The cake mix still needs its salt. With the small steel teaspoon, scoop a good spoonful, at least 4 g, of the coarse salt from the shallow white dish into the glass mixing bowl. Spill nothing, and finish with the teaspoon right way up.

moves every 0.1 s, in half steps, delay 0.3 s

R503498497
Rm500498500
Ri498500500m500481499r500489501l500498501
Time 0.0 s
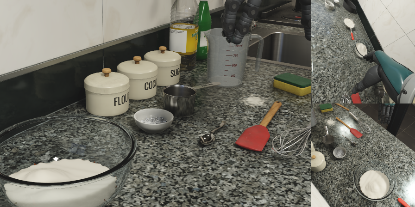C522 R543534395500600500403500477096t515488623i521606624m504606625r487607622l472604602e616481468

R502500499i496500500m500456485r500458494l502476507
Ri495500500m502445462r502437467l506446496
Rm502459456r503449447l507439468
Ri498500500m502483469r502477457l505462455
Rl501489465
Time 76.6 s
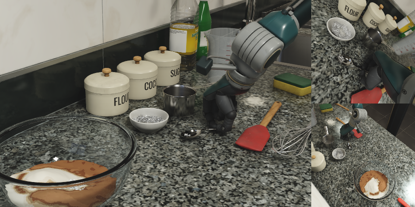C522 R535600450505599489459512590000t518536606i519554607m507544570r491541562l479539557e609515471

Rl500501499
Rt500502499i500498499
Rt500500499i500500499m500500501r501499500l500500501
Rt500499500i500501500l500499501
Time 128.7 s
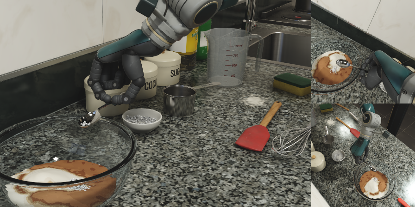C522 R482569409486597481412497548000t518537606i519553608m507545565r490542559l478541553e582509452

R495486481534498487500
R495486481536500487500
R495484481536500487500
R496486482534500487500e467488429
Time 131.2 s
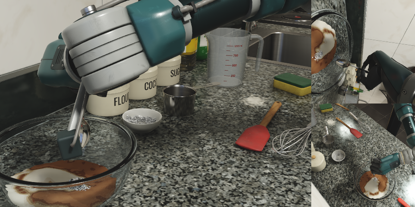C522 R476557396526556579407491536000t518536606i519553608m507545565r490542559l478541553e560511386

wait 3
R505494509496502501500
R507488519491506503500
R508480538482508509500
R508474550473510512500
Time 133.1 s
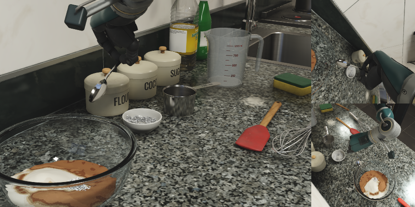C522 R488554423524591532436490576000t518536606i519553608m507545565r490542559l478541553e566501425

R539524535494534507500
R541528536498536501500
R539530537500536500500e506512511
R540530538500536500500
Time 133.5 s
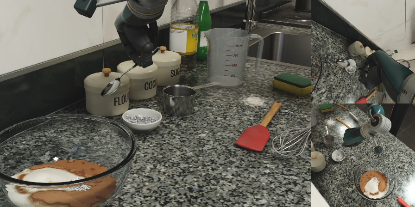C522 R496558431522596518458492590000t518536606i519553608m507545565r490542559l478541553e571503435

R543528540500538500500
R542530538500538500500
R539532537500534500500
R537534535500530500500
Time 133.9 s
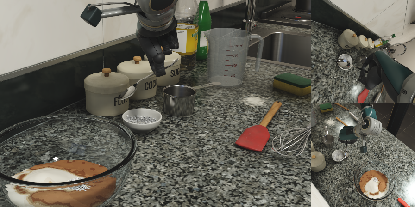C522 R504565439526596511484493598000t518536606i519553608m507545565r490542559l478541553e573506439

R529536532501522504500
R524538525501514504500
R516530515501506504500
R510520509
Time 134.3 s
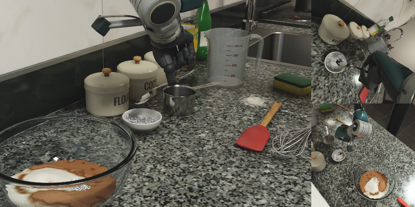C522 R512573447527596504509493599000t518536606i519553608m507545565r490542559l478541553e575510443

R506510504
hold
hold
hold
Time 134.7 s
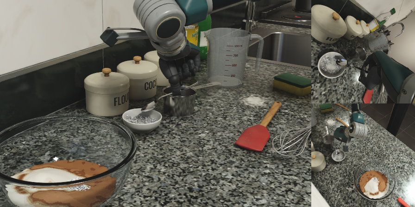C522 R515579451525597504513492599000t518536606i519553608m507545565r490542559l478541553e577513446

hold
hold
R500498496
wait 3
R504496499500500494500
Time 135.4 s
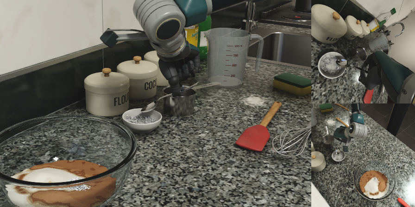C522 R514580451525597504513492599000t518536606i519553608m507545565r490542559l478541553e577514446

R503498497499500485500
R500500496499500475500
R500502496501502470500
R502506495502502476500
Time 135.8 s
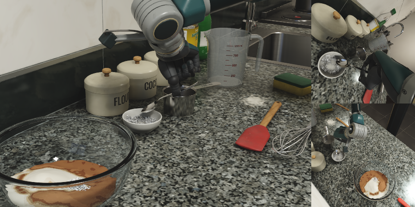C522 R514579451529596504513492599000t518536606i519553608m507545565r490542559l478541553e577514445

R502512495500500487500
R499514498500500500500
R494512500502500510500
R489512500502500516500e500500500
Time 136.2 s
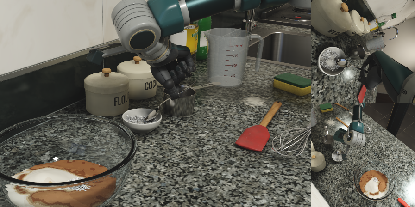C522 R514581450546589503512490599000t518536606i519553608m507545565r490542559l478541553e570517435

R487512499503500520500e501500504
R486510497504500522500e505502509
R487510499502500523500e507502512
R495510498500500523500e510496520
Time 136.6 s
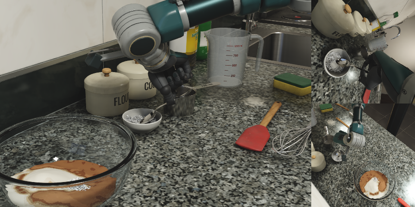C522 R512584450539592504513490599000t518536606i519553608m507545565r490542559l478541553e570518434

R500512496502500527500
R504512494503500531500
R507514495504500533500
R507514495504500533500
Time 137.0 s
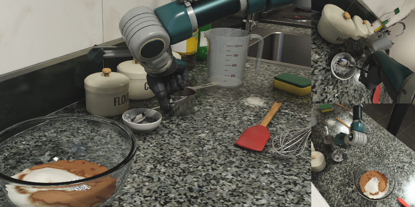C522 R508587450523597506515491598000t518536606i519553608m507545565r490542559l478541553e572517438

R509514495503500531500
R509512497504498533500
R511512500503496535500
R513508501503494535500
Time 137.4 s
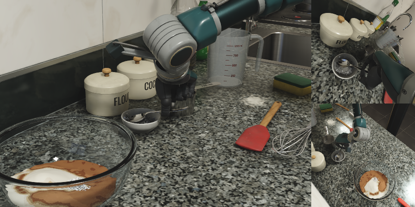C522 R508591450498600509517492598000t518536606i519553608m507545565r490542559l478541553e578517447

R516504503503492535500
R517502504503492535500
R515498505500492534500
R511492502500492528500
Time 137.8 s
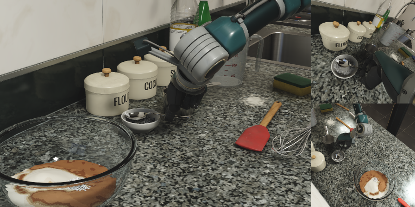C522 R509593450472595511515493599000t518536606i519553608m507545565r490542559l478541553e585517455

R509492501501494521500
R506494500
hold
hold
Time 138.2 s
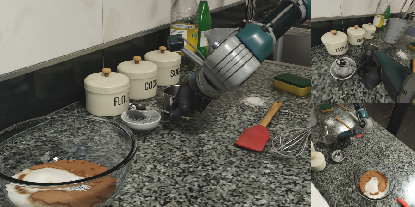C522 R511592451450586510511495599000t518536606i519553608m507545565r490542559l478541553e594518462

R502498499
hold
hold
hold
hold
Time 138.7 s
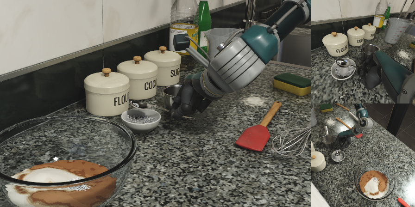C522 R511592451448585510510495599000t518536606i519553608m507545565r490542559l478541553e595518463

R504494499500502494500
R506490500497504486500e489488493
R506486500495508476500e486484490
R508482499495512470500
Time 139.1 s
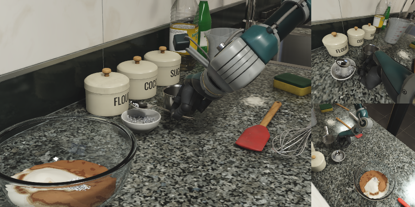C522 R511592451448585510511495599000t518536606i519553608m507545565r490542559l478541553e595518463

R510480498496512465500
R508480499496512465500
R509482501496512465500
R506484500496510465500
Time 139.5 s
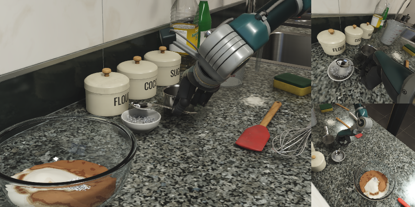C522 R512590452463593509516496599000t518536606i519553608m507545565r490542559l478541553e592516461

R503484501496506465500
R498486501494502466500
R496488501493500464500
R496488501495500463500
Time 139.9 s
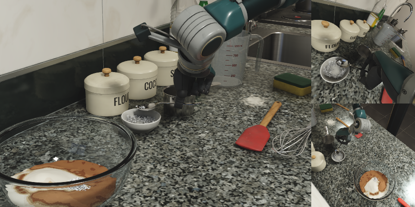C522 R515586452490599507523495597000t518536606i519553608m507545565r490542559l478541553e586515456

R496492500496500465500
R494498500496500467500
R492504501498500477500
R487506500
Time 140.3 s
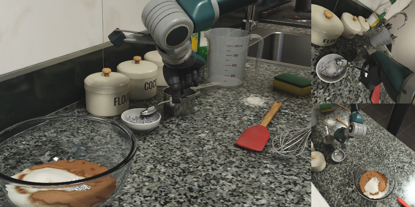C522 R515584452517598502522494597000t518537606i519553608m507545565r490542559l478541553e579515448

R487508500501500504500t501505498i501495496r500500499
R486508497502500512500
R489508493504500518500t501506498i501494496m500500498r500501498l500500499e500496500
R492508490503500520500
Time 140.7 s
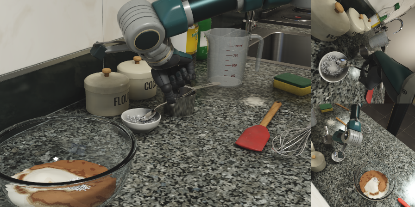C522 R513585452534594499521493598000t518537606i519553608m507545565r490542559l478541553e572518438

R496508489503500520500
R499510492504500522500
R502510493503500526500t501504498i501496497m500500501
R506512493504500528500
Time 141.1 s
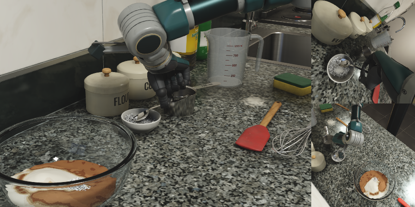C522 R509587451523597501522493597000t518537606i519553608m507545564r490543557l478541552e572517438

R506512493505500530500m500500502r500499501l501500501
R507512495506498532500
R509512497506496532500
R513512500504494533500t501506497i501495497
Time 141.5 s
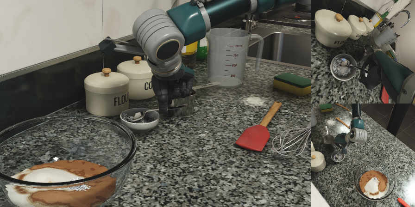C522 R508590450505600505523494597000t518537606i519553608m507544564r490543557l478541552e577517445

R514508503504490535500m500500499r500501499l500500499
R515504507504488535500
R516500509502486533500m500501498r500501498l500501499
R516496509501486532500
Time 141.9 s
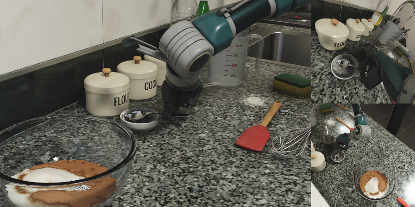C522 R508593450480598509522496598000t518537607i519553607m507544565r490542558l479541553e583517453

R514494508502488527500
R510492503501492519500
R506494500499496509500
hold
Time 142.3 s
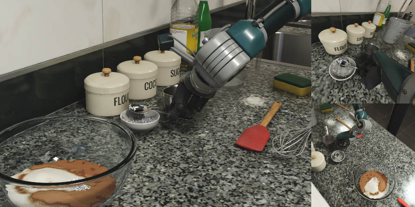C522 R510593452455589508513497599000t518537607i519553607m507545564r490543556l478542551e593518462

hold
hold
hold
R502498499501500502500
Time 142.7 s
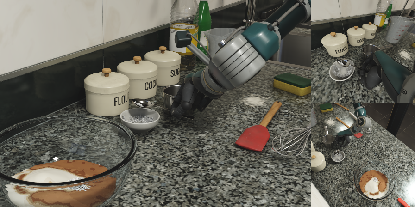C522 R511592453447585506509498600000t518537607i519553607m507545563r490543556l478542551e597518464

hold
hold
hold
hold
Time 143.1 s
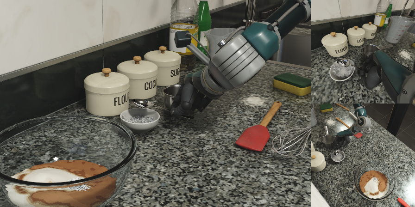C522 R511592453447585506509498600000t518537607i519553607m507545563r490543556l478542551e597518464

hold
hold
hold
hold
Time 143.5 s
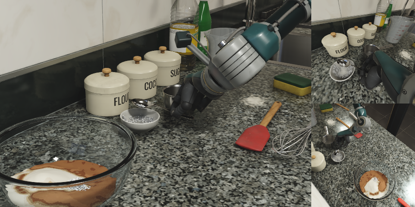C522 R511592453447585506509498600000t518537607i519553607m507545563r490543556l478542551e597518464

hold
hold
hold
hold
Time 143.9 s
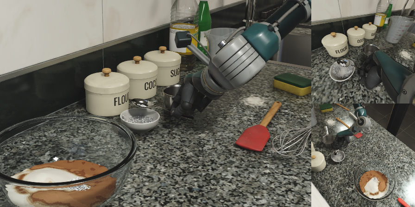C522 R511592453447585506509498600000t518537607i519553607m507545563r490543556l478542551e597518464

hold
hold
Rt501507496i500496498m500500499l500500499
hold
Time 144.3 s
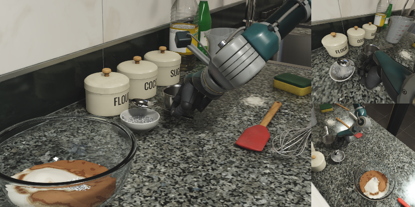C522 R511592453447585506509498600000t518537607i519553607m507545563r490543556l478542551e597518464

hold
hold
hold
hold
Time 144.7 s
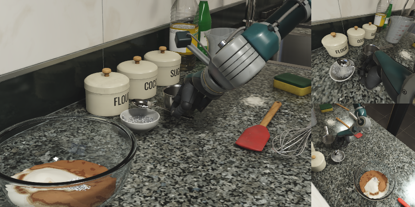C522 R511592453447585506509498600000t518537607i519553608m507545563r490543556l478542551e597518464

hold
hold
hold
hold
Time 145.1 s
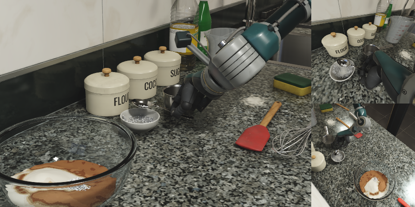C522 R511592453447585506509498600000t518537607i519553608m507545562r490543556l478542551e597518464

hold
hold
hold
hold
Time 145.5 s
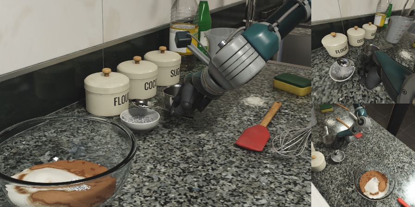C522 R511592453447585506509498600000t518537607i519553608m507545562r490543556l478542551e597518464

hold
hold
hold
hold
hold
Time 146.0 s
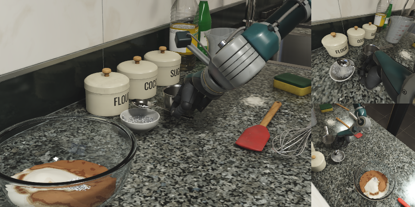C522 R511592453447585506509498600000t518537607i519553608m507545562r490543556l478542551e597518464

hold
hold
hold
hold
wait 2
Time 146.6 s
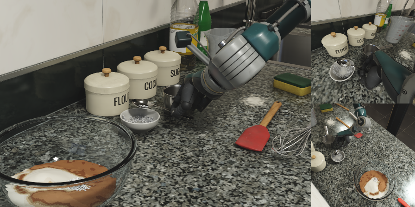C522 R511592453447585506509498600000t518537607i519553608m507545562r490543556l478542551e597518464

hold
hold
hold
hold
hold
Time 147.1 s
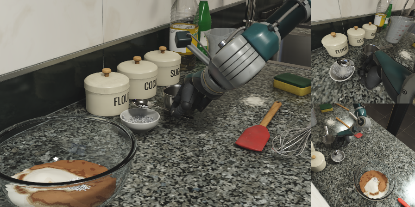C522 R511592453447585506509498600000t518537607i519553608m507545562r490543556l478542551e597518464

hold
hold
hold
hold
hold
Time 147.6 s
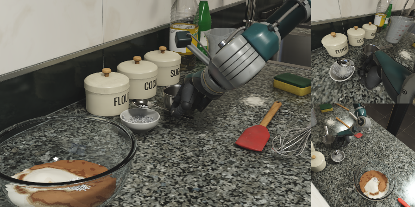C522 R511592453447585506509498600000t518537607i519553608m507545562r490543556l478542551e597518464

hold
hold
hold
Rt502508495i501496499
hold
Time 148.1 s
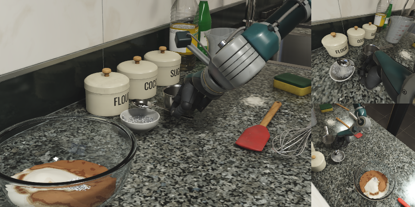C522 R511592453447585506509498600000t518537607i519553608m507545562r490543556l478542551e597518464

hold
hold
hold
hold
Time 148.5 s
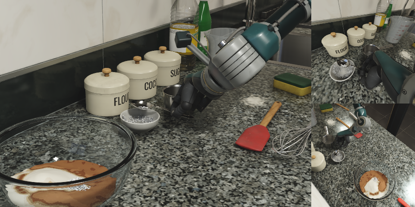C522 R511592453447585506509498600000t518537606i519553609m507545562r490543556l478542551e597518464

Rt501505497i501494496
Rt500502500m500499501l500500501
Ri500495497m500499502r499500501
Rt499502500i500494496m500500501
